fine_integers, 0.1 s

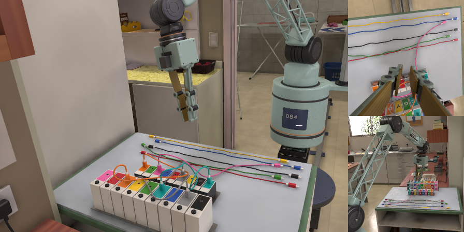R 877 -250 229, 6 20 -98, 30 93 21, 20. Base. Camera 1692 170 597, -80 -47 -38, -48 87 -7
87731,-25040,22900,4842,30583,3212,2029,0,0,0

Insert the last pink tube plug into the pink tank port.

86150,-21869,22000,6702,31515,4739,2029,3,0,-1
